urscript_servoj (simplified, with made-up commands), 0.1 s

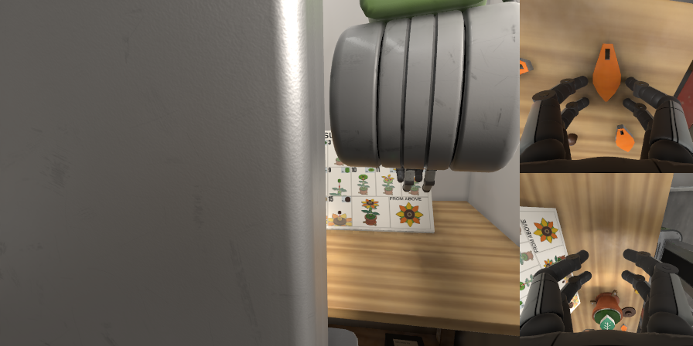R joints 13 -22 90 45 120 148 -73, 472 -287 193, 0 0 -100, -100 1 0, 49, tips 18 -33 147, 18 32 147, -18 32 146, -18 -32 147. L joints 37 -18 67 41 35 -110 -87, 403 439 15, 0 0 -100, -8 100 0, 53, tips 19 35 147, 18 -34 146, -18 -35 146, -18 35 146. Torso joints 700. Base. Camera -217 -128 402, 94 24 -26, 23 -97 -7
right: servoj([0.2296, -0.3911, 1.5720, 0.7872, 2.0954, 2.5843, -1.2698])
right: rq_move(156)
right: set_thumb([0.018, -0.033, 0.147])
right: set_index([0.018, 0.032, 0.147])
right: set_middle([-0.018, 0.032, 0.146])
right: set_ring([-0.018, -0.032, 0.147])
left: servoj([0.6449, -0.3173, 1.1683, 0.7204, 0.6183, -1.9115, -1.5173])
left: rq_move(147)
left: set_thumb([0.019, 0.035, 0.147])
left: set_index([0.018, -0.034, 0.146])
left: set_middle([-0.018, -0.035, 0.146])
left: set_ring([-0.018, 0.035, 0.146])
set_torso([0.700])
set_base([0.000, 0.000, 0.0000])

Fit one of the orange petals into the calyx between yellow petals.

right: servoj([0.2287, -0.3888, 1.5711, 0.7854, 2.0949, 2.5845, -1.2692])
right: set_index([0.018, 0.033, 0.147])
left: servoj([0.6443, -0.3140, 1.1636, 0.7182, 0.6157, -1.9072, -1.5186])
left: rq_move(163)
left: set_thumb([0.019, 0.029, 0.147])
left: set_index([0.018, -0.029, 0.146])
left: set_middle([-0.018, -0.029, 0.146])
left: set_ring([-0.018, 0.030, 0.146])
set_base([0.000, 0.000, 0.0002])
